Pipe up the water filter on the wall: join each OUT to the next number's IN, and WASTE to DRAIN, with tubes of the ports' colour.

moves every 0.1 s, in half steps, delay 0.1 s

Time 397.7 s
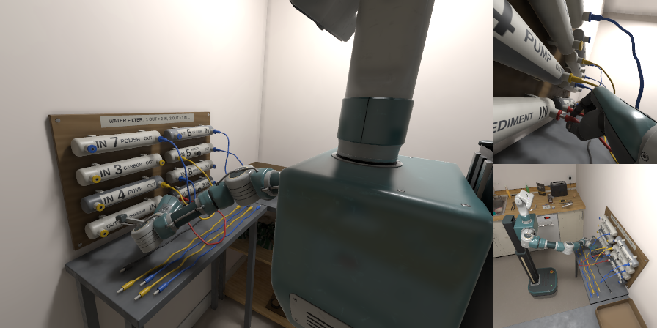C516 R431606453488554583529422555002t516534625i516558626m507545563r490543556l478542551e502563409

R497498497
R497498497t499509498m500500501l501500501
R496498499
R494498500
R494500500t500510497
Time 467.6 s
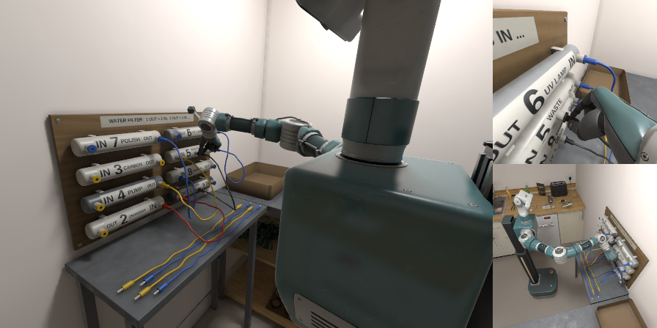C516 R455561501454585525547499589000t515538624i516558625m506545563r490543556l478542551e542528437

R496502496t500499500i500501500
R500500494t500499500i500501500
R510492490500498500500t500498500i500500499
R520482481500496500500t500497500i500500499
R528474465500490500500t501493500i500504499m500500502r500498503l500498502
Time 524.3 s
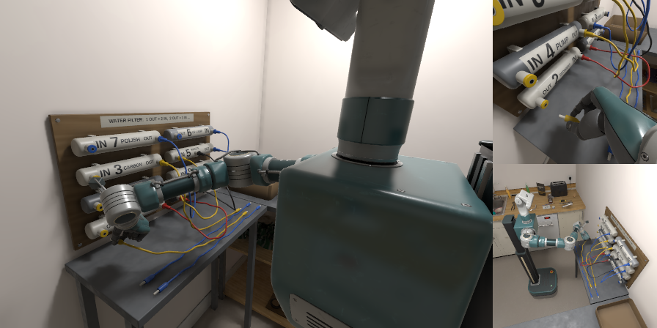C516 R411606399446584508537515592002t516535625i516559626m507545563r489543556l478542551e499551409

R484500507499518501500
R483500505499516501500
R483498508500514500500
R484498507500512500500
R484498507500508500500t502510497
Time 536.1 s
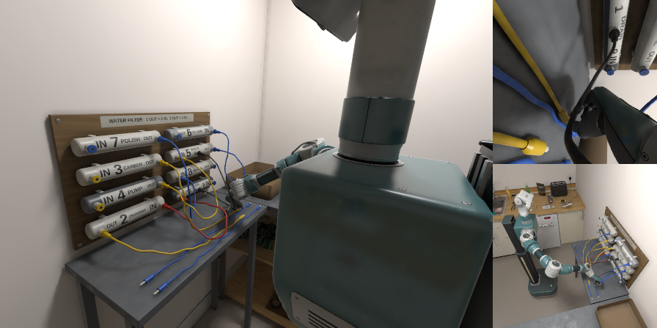C516 R500626502545572552424500565000t515540624i516557625m507543574r490540566l479539559e563545439

hold
Ri500496500
Rt500492500i499505500
Rt501487500i499510500
hold
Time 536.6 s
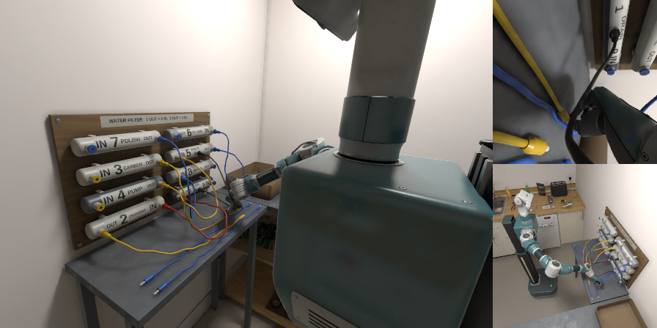C516 R500626502545572552424500565000t515539625i516556625m507543574r490540566l479539559e563545439

Rt500491500
Rt500494500
Rt500497500
Rt501500500
Rt500502500
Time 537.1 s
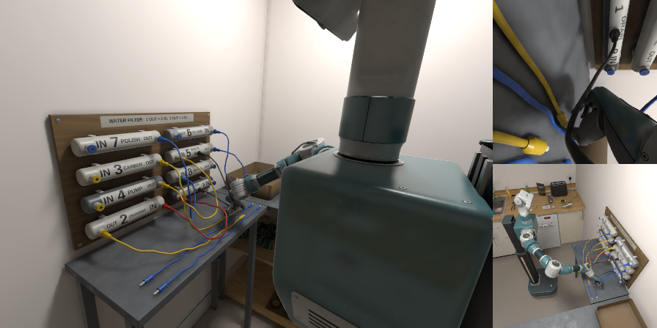C516 R500626502545572552424500565012t515527624i515564626m507543574r490540566l479539559e563545439

hold
hold
R504498487
R507498479503502500500
R505498476
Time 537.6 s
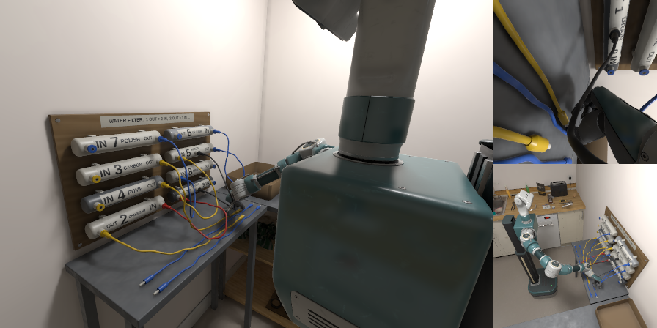C516 R500626500545572552424500565010t515529624i515564626m507543574r490540566l479539559e564545439

R495500474
R485500473
R479500473
R482500476
R486500480
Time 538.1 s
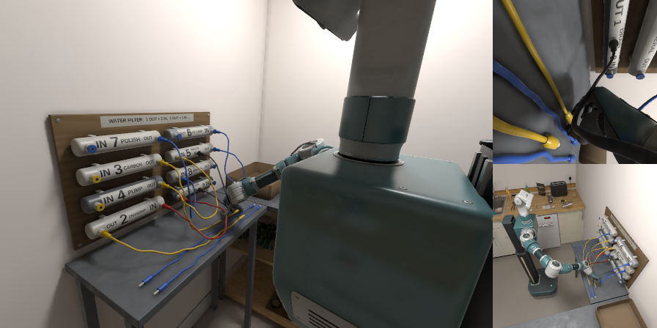C516 R497627494546572552425499566010t515529624i515564626m507543574r490540566l479539559e562546439

R493500487
R497500494
hold
R500500497
hold
Rt501500500
Rt501503500i500497500
Rt501505500i501494500
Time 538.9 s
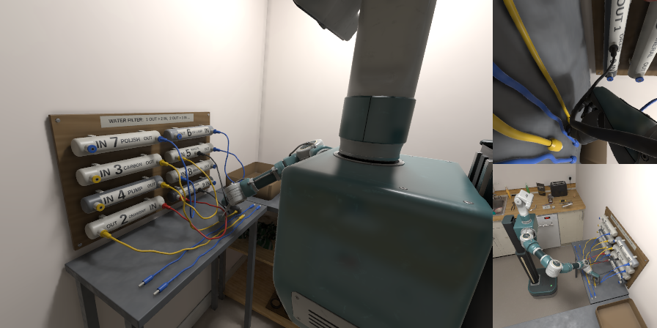C516 R496627493546572552425499566010t514529624i515564626m507543574r490540566l479539559e561546439

Rt501505500
Rt501505500i501493500
Rt500505500i501493500
R503502497499500499500t500501499i501495499
R503502497t501507498i502491497r500500499
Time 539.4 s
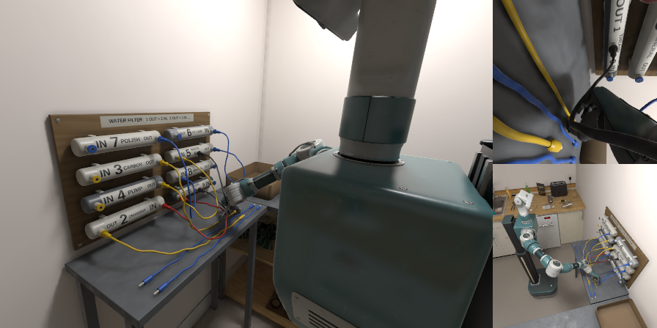C516 R496627493545572553425499566003t515534625i515560627m507543574r490540566l479539559e561546439

Rt501512496i502486495m500500497r500500497l500500498
Rt501515496i503483495l501500497
Rm500500497r500500497
Rm500500497r500500497l501501497
Rm500500497r500500497
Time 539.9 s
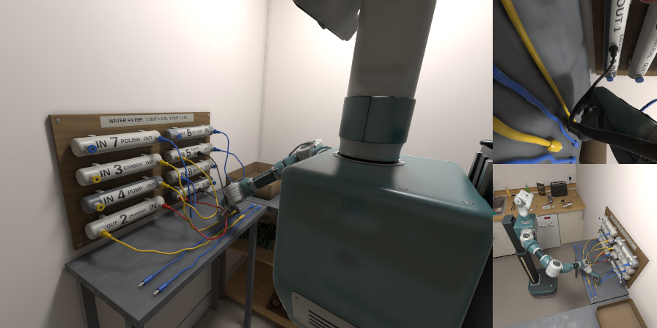C516 R496627493546572552425500566001t515535625i516558627m507544571r490540563l479539556e561546439

Rm500500497r500500497l500500498
Rm500500497r500500497l500500498
hold
Rm500500497r500501498l500501498
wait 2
Rm500501498r499501499l500501499
R503502497
R503498497t501513496i502485495r499501499
R503496497r500501499
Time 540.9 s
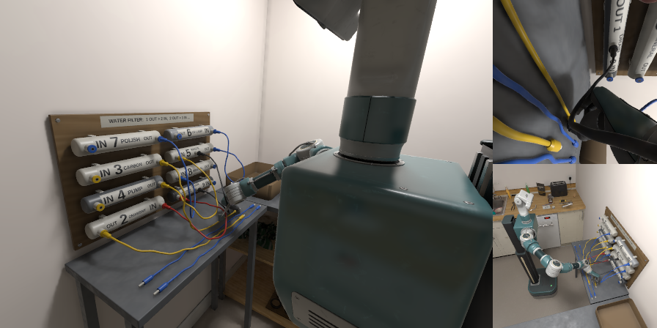C516 R496627493546572552425500566002t515535625i516558627m507545563r490541557l478541551e561546439

Rt501512496i502486495
R500494497t501509497i502489496r500501500
Rt501507498i502492497m500500501r500500501l500500501
Ri501492498m500499503r500500502l501499502
Rr500499503
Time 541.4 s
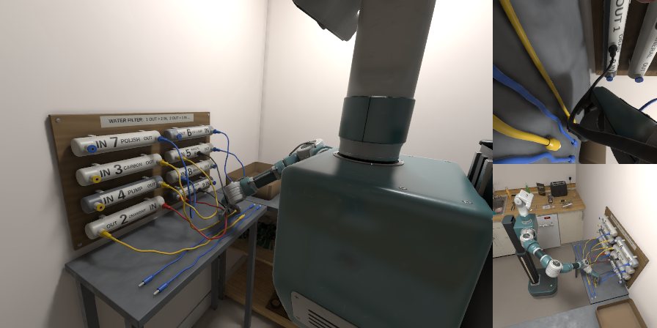C516 R496626493546572552425500566003t515534625i516558626m507545563r490542557l478542551e562545439

R503494497t501511497i502487496m500500503l501499502
R506484494t502515495i503484494m500501500r500501500l500501500
R510474490500496500500i503484494m500501498r500501498l500501499e518482502
R514466486499490501500t501516495i502484494m500500497l500501498
R520460481496486501500r500501498
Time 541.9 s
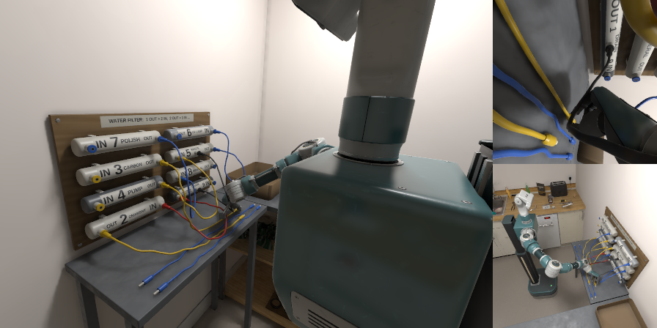C516 R497623492545572553424500565002t515534625i516558626m507545566r490542558l478541553e564544439

R525460474493484501500
R528458465490480504500
R532456455489476505500
R534452445487474507500t502517495i503483494m500501499r499500499l500500499
R534450437486474505500t502520493i503480492
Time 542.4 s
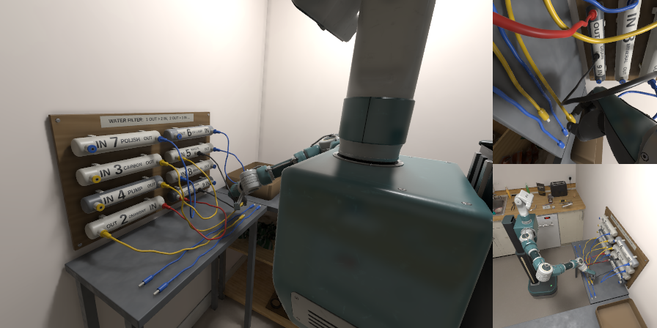C516 R503613484534577554414502551002t515534625i516557626m507544564r490543557l478542552e582538438

R531450431484474504500t502522492i504477491
R528450428483474503500t503524491i505475489
R523454425483474503500t503527489i505472487
R517456423484476501500t504529488i506470485
R509458420486476500500
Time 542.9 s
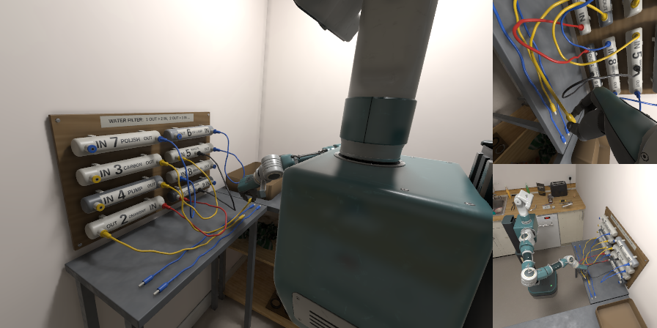C516 R510600466518585549404503528002t515535625i516557626m507545563r489543556l478542551e604537429

R502460418487474498500
R495466416487474498500i506471486
R486468416490476498500
R479472418492476497500
R472476419496476496500t503526490i505474488
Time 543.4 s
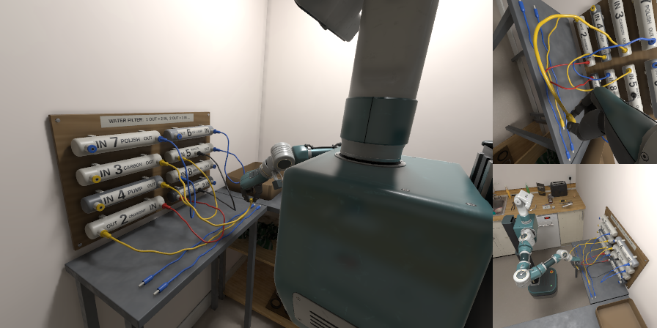C516 R509591444507590543400506505002t515535625i516557626m507545563r489543556l478542551e611537425

R465478420496478496500t503523491i505477490
R462480420496478496500t502516495i503484494m500500499e456478523
R456482423499478496500t502515495e446472527
R452484424500478497500i503484494e436472528
R449486427500478497500e425472525
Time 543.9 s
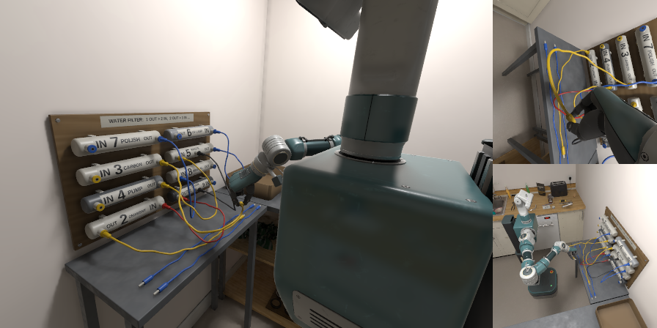C516 R497585422501591541402510482002t515534625i516558626m507546562r489543556l478542551e595531433

R445488428500476497500
R442490431503476497500
R438490435504478499500
R433492439504478499500
R432492444503478500500e407474501
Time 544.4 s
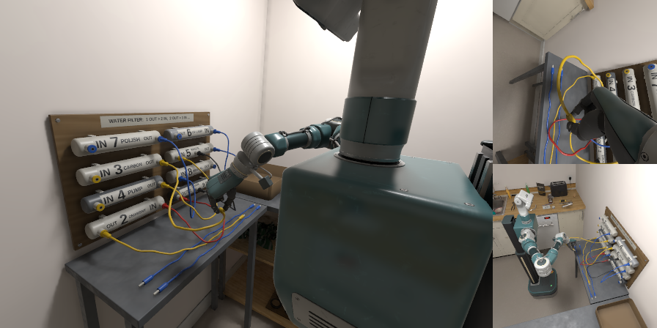C516 R483582406496591542408513464002t515535625i516558626m507545562r489543556l478542551e575525438

R429494449503476500500
R426496455506476500500
R420498463507476502500t502517495i503483494m500500501
R417498472506478503500t502519493i503480492
R416500479506478503500t502517495i502483494e432492485
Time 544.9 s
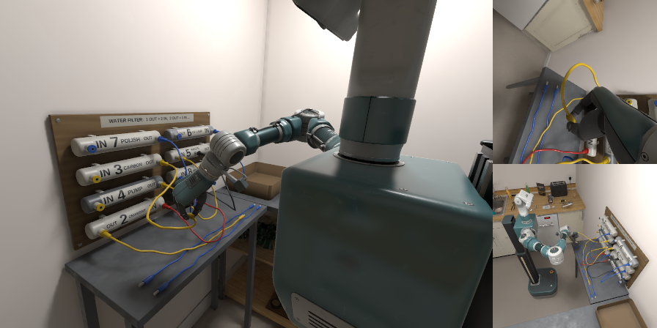C516 R462581394487589544418515445002t515535625i517558627m507545562r489543556l478542551e550519437

R417502486506478503500t502519494i502480492
R415502493507478504500t503522492i504477490
R415502498506478506500t503524491i505474489
R415504504506478506500t503527489i505472487
R415504510506478506500t503529487i506470485
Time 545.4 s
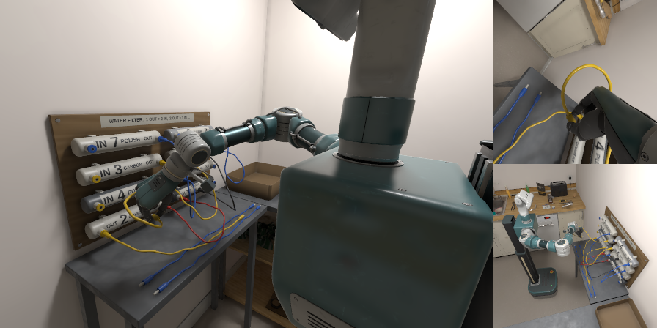C516 R439581392476586545430517431002t515535625i516557626m507545563r489543556l478542551e532519432

R418504515506480506500
R420504518506480506500e455518479
R426504518504480504500e458520479
R435504519504482504500t503522492i504477491m500500499e462526481
R445504517503484503500t502515495i503484494e466530482
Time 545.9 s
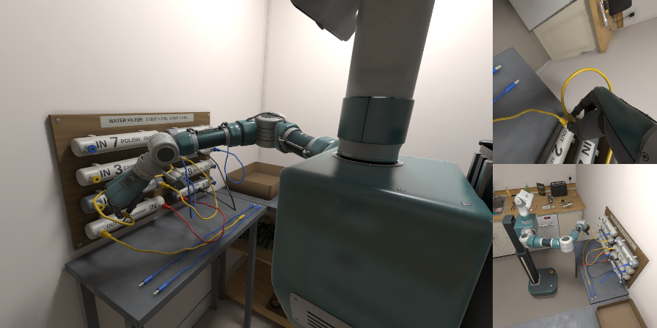C516 R416583397464583544444518419001t515535625i516557626m507546563r489543556l478542551e519524427

R454502516503486503500e471530484
R463500513501490501500e473524484
R472500511501492501500e482516487
R483498505
hold
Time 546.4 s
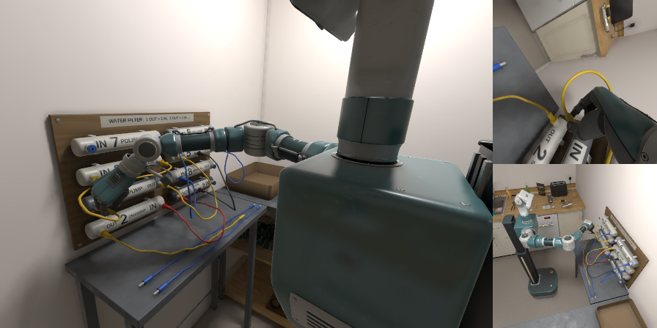C516 R404584402459582540453519414002t515535625i517558627m507545562r489543556l478542551e512530423

R500498497
hold
Rt502518494i502481493m500500501
R499498499t502522492i503477490
R494496500500504497500t502520493i502479491
R492496500499506499500t501515495i502483494
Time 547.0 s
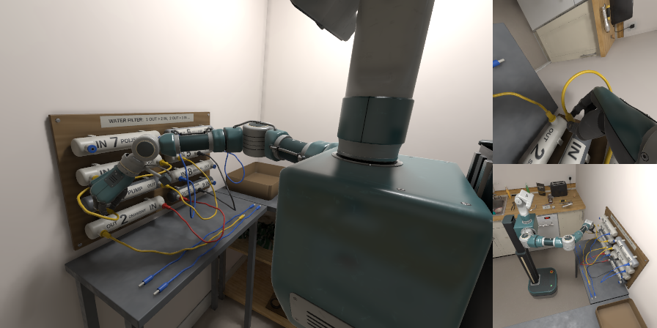C516 R403584403458581540453519414002t515535625i516558627m507545563r489543556l478542551e511530422

R492498500t502517495i503482494
R493498501t502515495i503484494
R493498501
R493498501i503483494
R493500501
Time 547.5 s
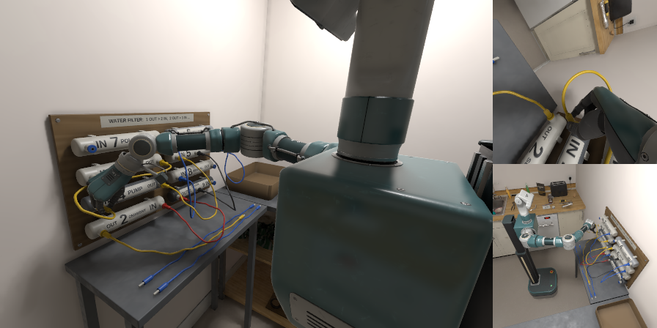C516 R401583404460582541451518415002t515535625i516558626m507546563r489543556l478542551e509531421

hold
R499498499
hold
hold
hold
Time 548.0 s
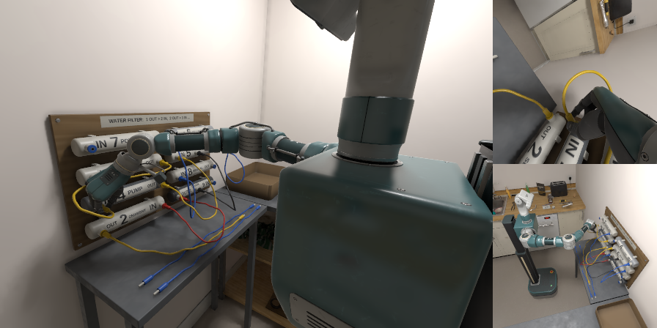C516 R400583404460582541451518415002t515535625i516558627m507546563r489543556l478542551e509531420

R497500500
R496500501
Rt501518494i503480492
Rt502521493i504478491
Rt502523492i505475490
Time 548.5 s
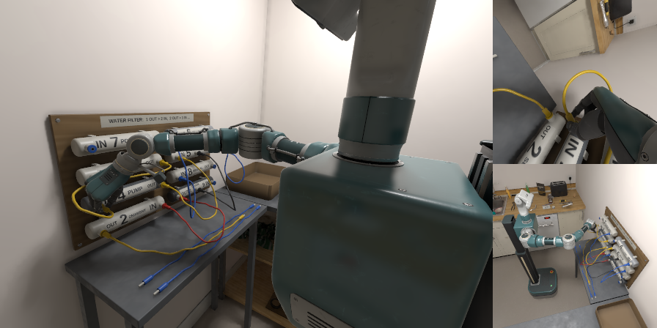C516 R400583405460582541451518415002t515535625i516558627m507546563r489543556l478542551e508531420

Rt502526490i505473488
R499498499t503528488i506471486
R497498500t502525490i505473488
R496498499t502523491i504475489
Rt502522492i504476490
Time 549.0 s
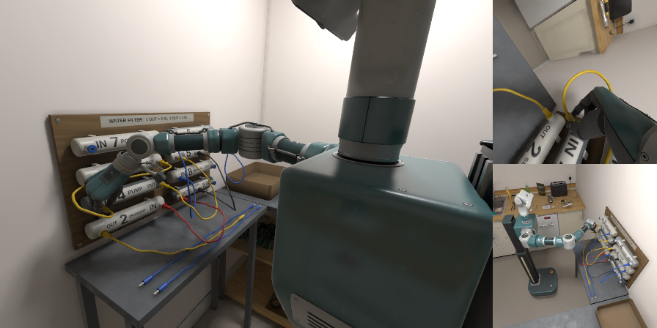C516 R400583405460582541451518415001t515536625i516558627m507546563r489543556l478542551e508531420

R494498500t501521492i503477490
R494500500t501520493i502478491
hold
R493502501t501519493i502479492
hold
